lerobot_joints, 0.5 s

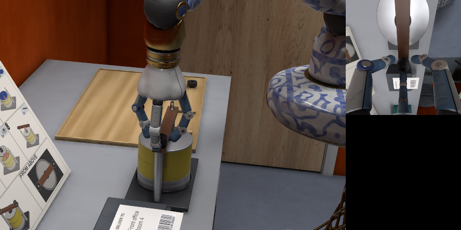R joints -40 56 26 52 -22 75 -88, 445 481 955, 0 0 -100, -86 52 0, 40, tips 0 -28 146, 24 14 146, -24 14 146. Torso joints 535. Base. Camera 309 1409 1459, 11 -89 -44, -99 -14 5
{"j1.pos": -40.3, "j2.pos": 56.3, "j3.pos": 26.0, "j4.pos": 52.0, "j5.pos": -22.3, "j6.pos": 75.4, "j7.pos": -87.5, "grip.pos": 28, "thumb_x.pos": 0.0, "thumb_y.pos": -28.4, "thumb_z.pos": 146.3, "index_x.pos": 24.1, "index_y.pos": 13.9, "index_z.pos": 146.0, "middle_x.pos": -24.3, "middle_y.pos": 13.7, "middle_z.pos": 146.0, "t1.pos": 535.1, "forward.pos": 0.0, "left.pos": 0.0, "turn_left.pos": 0.0}

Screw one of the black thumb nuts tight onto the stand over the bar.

{"j1.pos": -36.0, "j2.pos": 58.2, "j3.pos": 36.6, "j4.pos": 52.3, "j5.pos": -31.2, "j6.pos": 77.0, "j7.pos": -145.2, "grip.pos": 23, "thumb_x.pos": 0.0, "thumb_y.pos": -24.4, "thumb_z.pos": 146.3, "index_x.pos": 21.1, "index_y.pos": 11.9, "index_z.pos": 146.0, "middle_x.pos": -21.3, "middle_y.pos": 11.7, "middle_z.pos": 146.0, "t1.pos": 535.1, "forward.pos": 0.0, "left.pos": 0.0, "turn_left.pos": 0.0}
